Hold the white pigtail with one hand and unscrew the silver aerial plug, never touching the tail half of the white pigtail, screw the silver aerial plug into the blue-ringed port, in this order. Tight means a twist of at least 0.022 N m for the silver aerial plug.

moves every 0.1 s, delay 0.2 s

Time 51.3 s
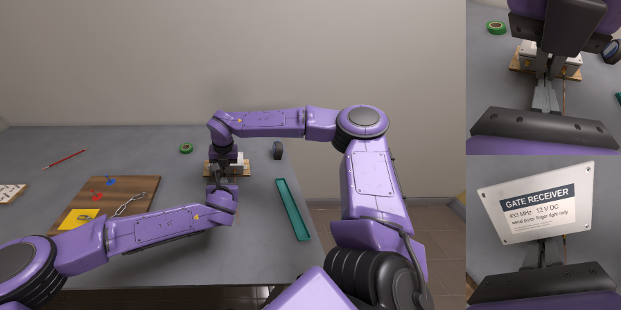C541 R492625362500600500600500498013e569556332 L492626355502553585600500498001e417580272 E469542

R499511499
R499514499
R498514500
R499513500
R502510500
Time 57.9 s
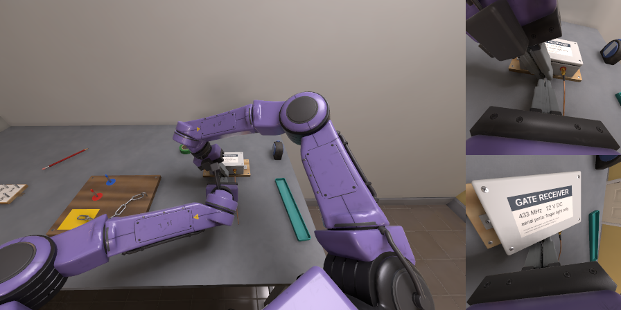C541 R494626361550587499587450498007e538548331 L492626355502553585600500498001e418580272 E469542

hold
R499498500501500505500
R499499500501500511500
R499499500501500519500
R498499500500500524500
R498499500500500524500
R499498500500500521500
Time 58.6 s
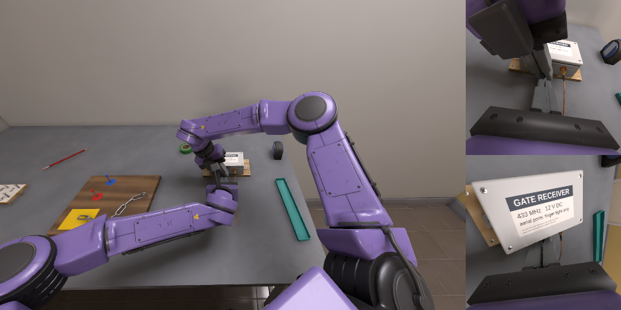C541 R493626362539592499592461498008e548549332 L492626355502553585600500498001e418580272 E469542

R499498500500500514505
hold
hold
hold
hold
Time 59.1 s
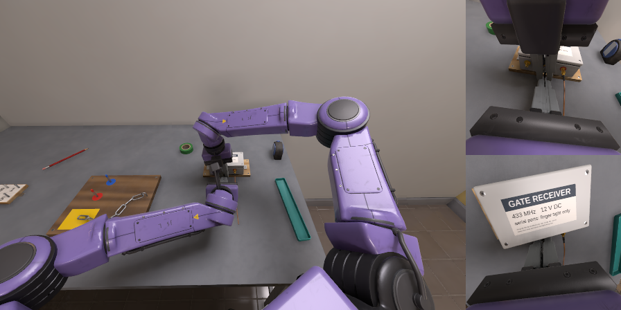C541 R493626361518598499598482498008e559552332 L492626355502553585600500498001e417580272 E469542

hold
hold
R500500499500500500500
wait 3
R500499499500500500510 L500499499500500500521
R500499500500500500509
R500498500
hold
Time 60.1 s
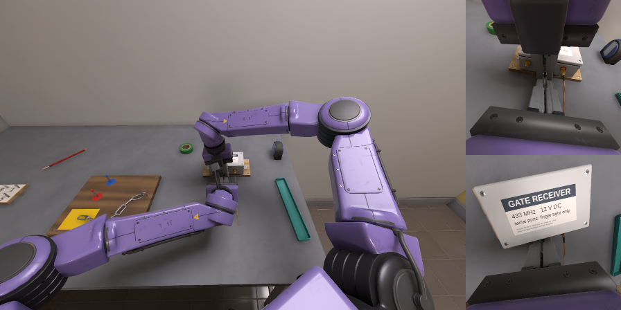C541 R493626361518598499598482498018e559552332 L492626355502553585600500498022e418580272 E469542

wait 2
L500499500
R500499499 L500498500
R500498499501500501500
R499497500 L500497500
R499493500501500502500 L500494499
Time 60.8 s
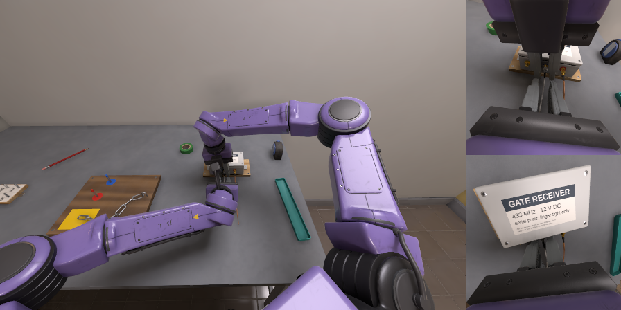C541 R493625362518598499598482498017e559551332 L492626355502553585600500498022e418580272 E469542

R498486500500500503500 L499487498
R498477499500500505528 L497480496500500500523
R500468499500500506500 L495473492e491487496
R503460499500500507500 L494469488e487486494
R506456498500500508500 L492467483e483487492
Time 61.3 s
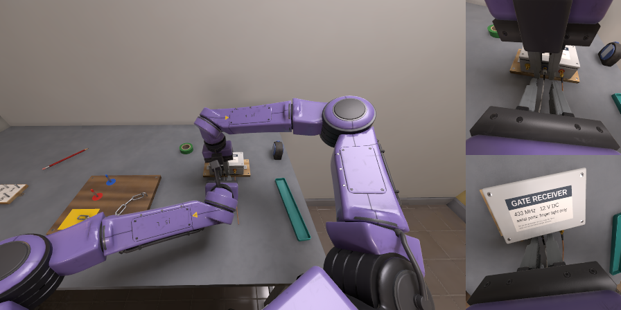C541 R492620362514599500599486498041e562550331 L492621354502553585600500498045e416577271 E469542

R509453498500500508500 L489469480
R511455498500500507500 L488472478
R512460499500500506500 L488477479
R510470499499500504500 L490483482
R507479499499500503500 L493489488
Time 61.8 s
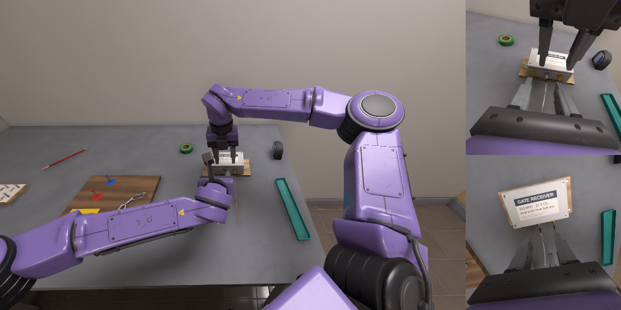C541 R495603361503600501600497498045e571546327 L488610348502553585600500498045e409571268 E469542

hold
L498498497
hold
hold
hold
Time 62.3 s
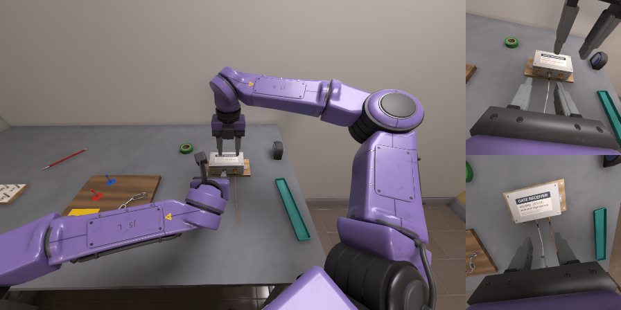C541 R497597361500600500600500498045e574545326 L486606344502553585600500498045e407569266 E469542

hold
hold
hold
hold
hold
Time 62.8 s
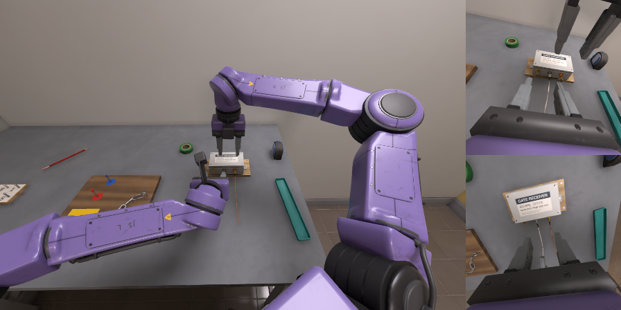C541 R497597361500600500600500498045e573545326 L486606344502553585600500498045e407569266 E469542

hold
hold
hold
hold
hold
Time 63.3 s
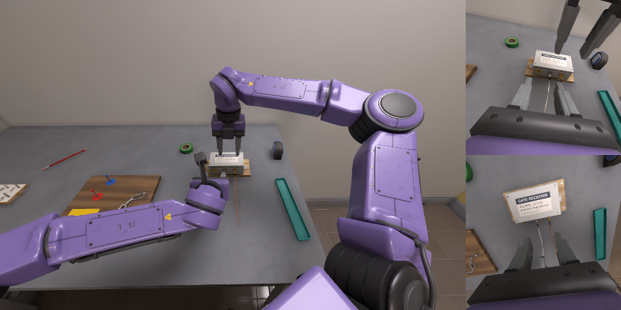C541 R497597361500600500600500498045e573545326 L486606344502553585600500498045e407569266 E469542

done
